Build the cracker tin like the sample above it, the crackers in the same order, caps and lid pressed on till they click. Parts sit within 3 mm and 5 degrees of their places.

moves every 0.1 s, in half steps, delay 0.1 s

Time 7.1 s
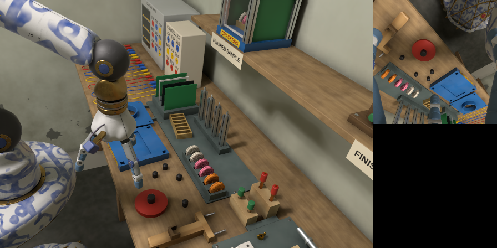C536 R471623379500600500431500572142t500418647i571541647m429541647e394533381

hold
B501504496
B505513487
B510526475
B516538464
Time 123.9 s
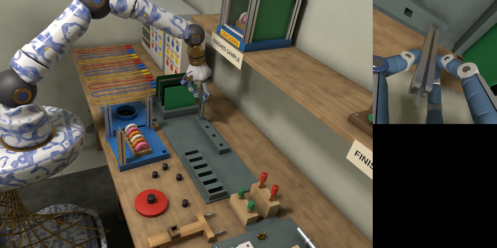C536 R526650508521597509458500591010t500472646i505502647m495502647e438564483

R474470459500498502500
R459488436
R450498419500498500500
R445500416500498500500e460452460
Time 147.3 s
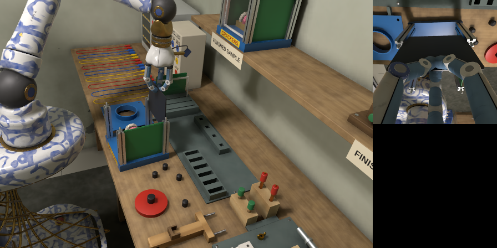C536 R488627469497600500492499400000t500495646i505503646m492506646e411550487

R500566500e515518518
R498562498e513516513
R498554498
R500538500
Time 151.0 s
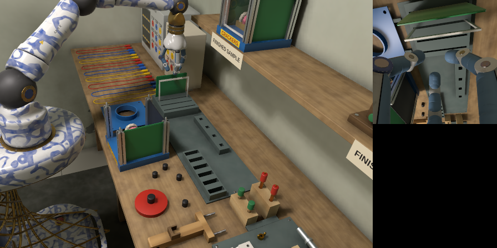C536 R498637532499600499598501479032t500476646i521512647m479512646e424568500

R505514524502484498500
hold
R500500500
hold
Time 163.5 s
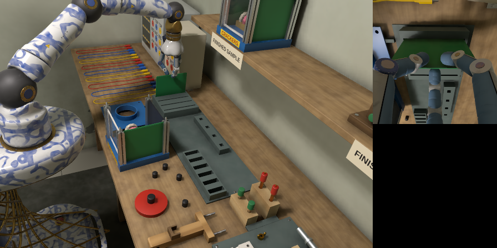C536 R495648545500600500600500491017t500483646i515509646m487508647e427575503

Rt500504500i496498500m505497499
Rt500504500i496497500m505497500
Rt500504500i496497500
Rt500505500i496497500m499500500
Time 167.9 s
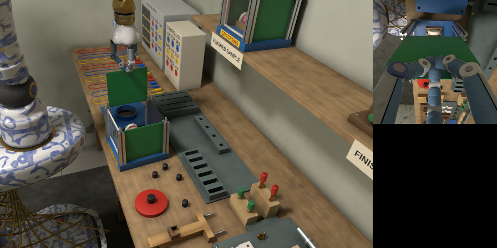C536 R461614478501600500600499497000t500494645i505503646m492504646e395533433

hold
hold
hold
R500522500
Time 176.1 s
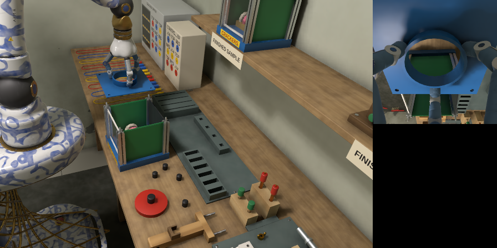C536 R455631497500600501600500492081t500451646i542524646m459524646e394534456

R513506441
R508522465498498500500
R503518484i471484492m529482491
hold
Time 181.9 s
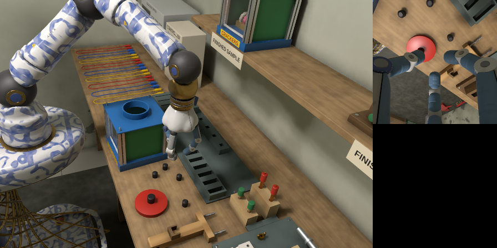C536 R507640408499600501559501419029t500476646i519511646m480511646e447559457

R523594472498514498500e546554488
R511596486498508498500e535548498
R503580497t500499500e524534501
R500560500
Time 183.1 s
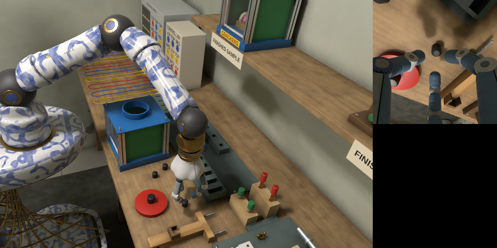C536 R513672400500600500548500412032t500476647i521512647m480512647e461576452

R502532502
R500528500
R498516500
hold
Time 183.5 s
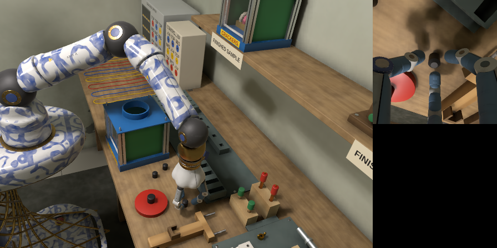C536 R514679400500600500548500412032t500476647i521512647m480512647e463580452

hold
hold
Rt500503500i497499500m502498500
Rt500505500i495498500m504497500
Rt500505500i495497500m504497500
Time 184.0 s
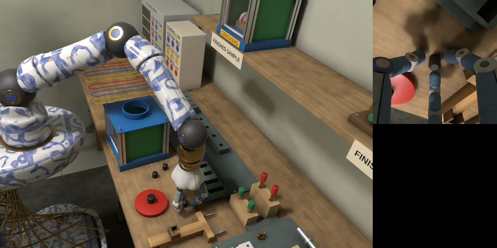C536 R514680400500600500548500412029t500477647i520511647m480511647e463580452

Rt500505500i495497500m505498500
Rt500505500i495497500m505498500
Rt500505500i495497500m505498500
Rt500505500i495497500m505497500
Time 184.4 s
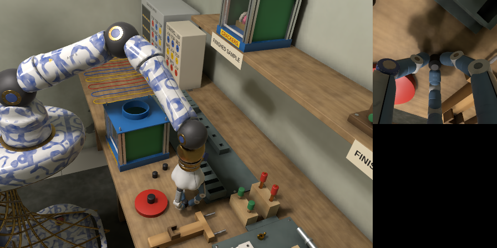C536 R514680400500600500547500412017t500484647i514508647m486508647e463580452

Rt500503499i496497498m504497498
Rt500509495i488493493m512493493
Rt500515491i480488486m519489487
Rt500518490i479488485m521488485
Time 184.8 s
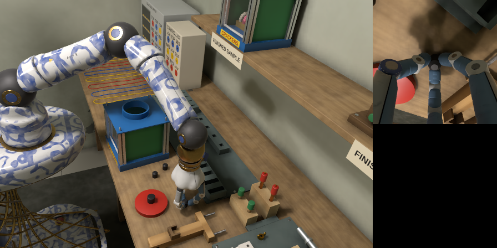C536 R514680400500600500547500412013t500485647i512507647m488507647e463580452

Rt500517491
Rm520488486
Rm520489487
Ri480488487
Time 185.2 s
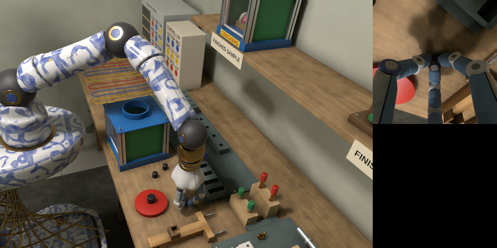C536 R514680400500600500547500412011t500486646i511507646m488507646e463580452

R500496500
R500474500
R500448500
R500422502e480468508
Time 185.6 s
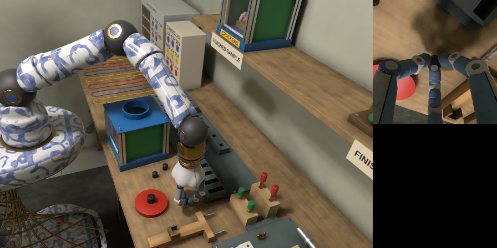C536 R514676400500600500547500412011t500486646i512507646m488507646e463579452

R497406505e475462513
R485400513
R472402524
R458416542
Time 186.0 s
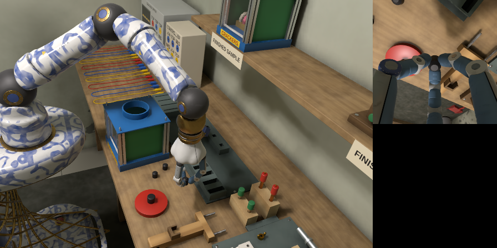C536 R512655403501600500548500412011t500486646i512507646m488507646e456569454

R445428555
R434448565
R427464570e422450548
R424472573
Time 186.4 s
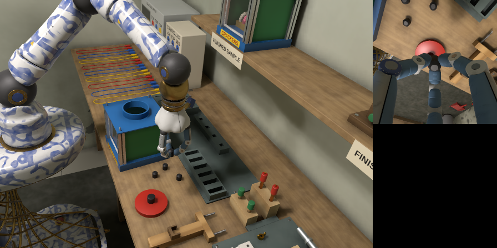C536 R499641415501600500548500412011t500486646i512507646m488507646e441555463

R424476573
R424478573
R424478575e400464519
R424478573e400474517
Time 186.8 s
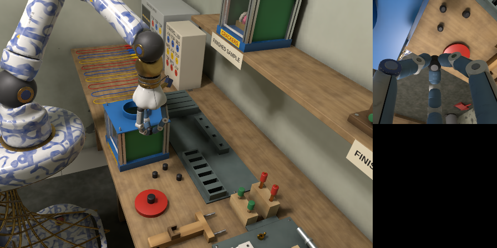C536 R483636431501600500548500412011t500486646i512507646m488507646e420544470

R424476573e398482518
R424476575e399494529
R423476577
R424476575
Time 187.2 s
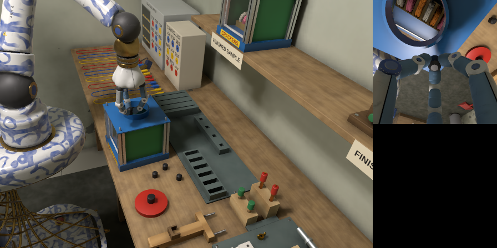C536 R466631448501600500548500412011t500486646i512507646m488507646e397540475

R424478573
R427488572
R434500565
R453518545
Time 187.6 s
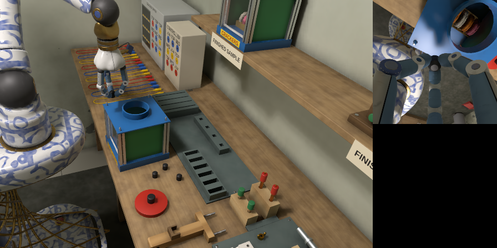C536 R450627464501600500548500412011t500486646i512507646m488507646e376547487

R474534525
R490526510
hold
hold
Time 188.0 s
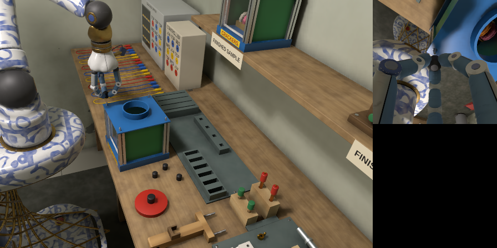C536 R444632468500600500548500412011t500486646i512507646m488507646e368552490

hold
R502504500504500499500
R502508500507500497500i481487487
R500510498509500498500
R500510498509500496500
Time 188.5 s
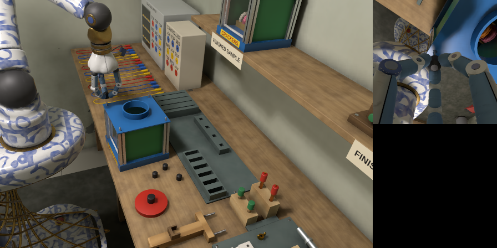C536 R445633469501600503548502412011t500486646i512507646m488507646e369551490

R500512498509500496500
R498512500507500497500
R500510500504500499500
R500508500
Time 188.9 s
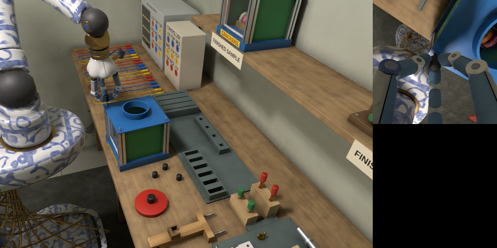C536 R445636468503600509548507412011t500486646i512506646m488507646e369549487

R500510498
R500512500
Rm519488488
hold
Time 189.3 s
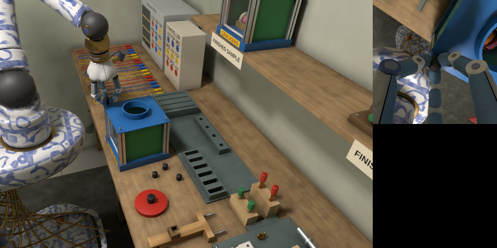C536 R445638468503599510548507412011t500486646i512506646m488507646e370548487

hold
R500504498t500509495i490494494m510494494e504494493
R500508498t500500499i500500501m501500500
R502506500t500499500i501500500m499500500
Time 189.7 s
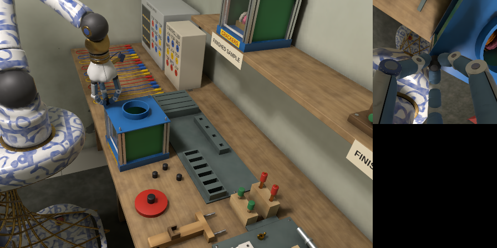C536 R445639468503599510548507412012t500486646i512506646m488507646e370548486

Rt500499500i501501500m499501500
Rt500498500i501501499m499501499
Ri502501499m498501499
Rt500494500i506503500m494504500
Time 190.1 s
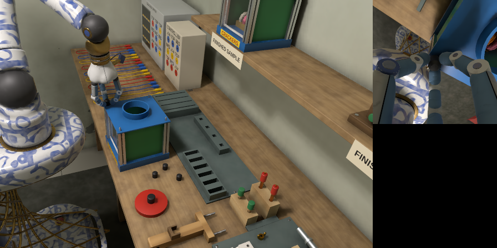C536 R445639468503599510548507412017t500483647i514508647m486508646e371547486

hold
Ri504503500
Rm498501500
R500498500t500503500i497499500m502498500
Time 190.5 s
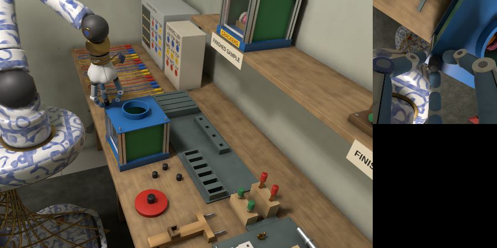C536 R445639468503599510548507412029t500477647i519511646m480512646e371547486

R500488500493500503500t500505500i496498500m504498500
R500478500489500504500t500505500m504498500
R500476502487500503500t500505500i496497500m504498500
R498478500489500504500t500505500i496498500m504498500
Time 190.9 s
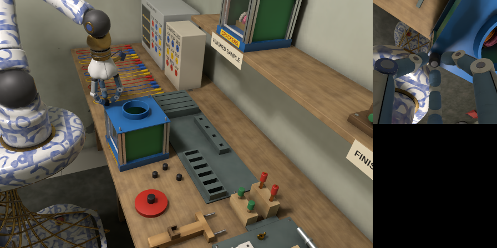C536 R445636468501600505548503412021t500482647i516509646m484510646e370549488

R498488500493500503500t500505500i496498500m504497500
R500496500t500505500i496498500m504497500
Rt500505500i496497500m504497500
Rt500505500i496497500m504498500
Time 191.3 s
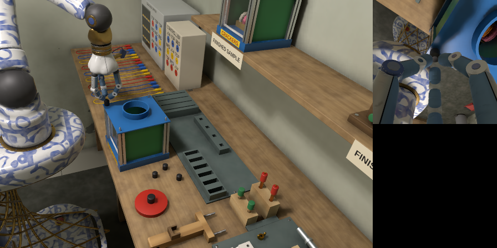C536 R444634468500600500548500412010t500489647i512507647m488507647e369551490

Rt500505500i496497500m504498500
Rt500505500i495498500m504498500
Ri495498500m504497500
Rm505497500
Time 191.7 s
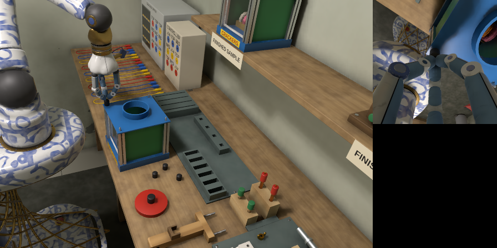C536 R444634468500600500548500412001t500493647i508505647m492505647e369551490

R500506500t500505498i494496497m505497497
R500512500t500506497i493496496m506496496
R500516500i494496496
R500518500t500506497i494496496
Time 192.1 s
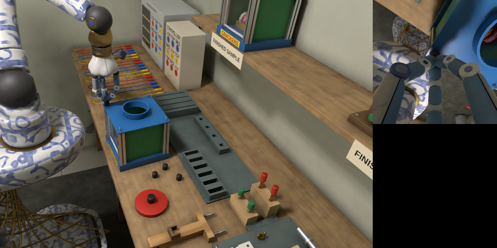C536 R445635468500600500548500412000t500494647i506504648m493504647e369551490

R500524500t500508496i491494495m509495495
R500530500
R500530500
hold
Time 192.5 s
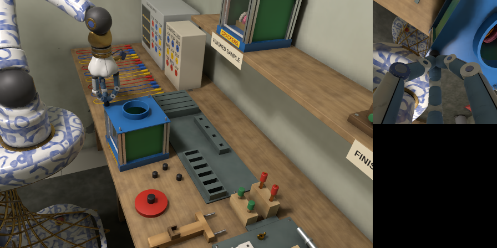C536 R445636468501600500548500412000t500494647i507505647m493505647e370551490

hold
R500516500m509495496
R500500500t500502498i496497497m503498497
R500480500t500490500i506503499m494503499
R502460498t500483500i513507500m487507500
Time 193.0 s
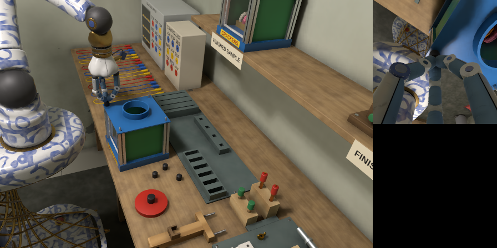C536 R445636468500600500548500412000t500494647i507505647m493505647e369551490

R514448491500504500500t500484500i513507500m487507501
R533450481500508500500
R555474465500512502500e561474483
R572500453500518502500i502501500e588468474
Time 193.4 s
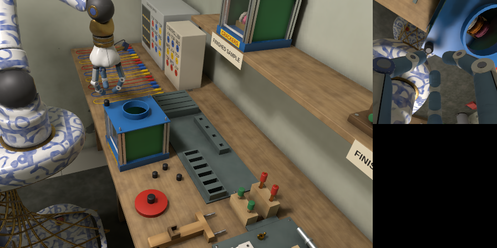C536 R448626466500600500545500411028t500477647i518511646m481511647e371550489

R584514447500520500500
R588520446498520498500
R588522446498520498500
R590522444500520498500
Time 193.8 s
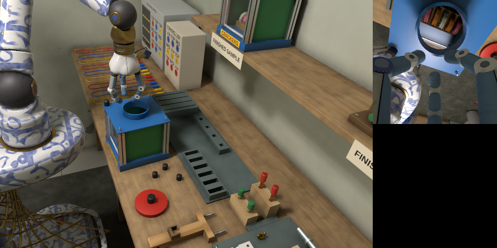C536 R465628455499600500532501405031t500476646i520512647m479512647e393544483

R588522446500520498500e605518491
R588522446498520498500e603532498
R588524446498520498500e602540494
R586528445500520498500e599546487
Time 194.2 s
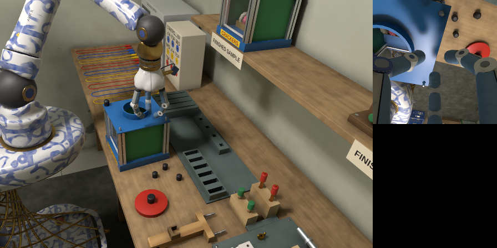C536 R485632443499600500517500401031t500476646i520512647m479512647e417548480

R583540449501518496500e594550484
R576556455499516496500
R559574464498514498500
R543590473498510498500
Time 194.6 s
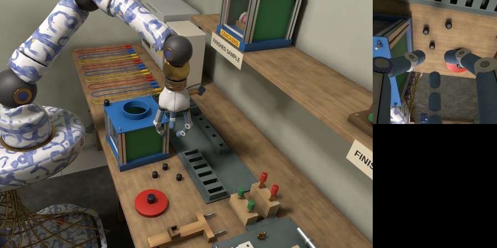C536 R503641432499600500503500400031t500476646i520512647m479512647e438559476

R526596483500506498500
R512594492
R502578498e525538508
R500558500
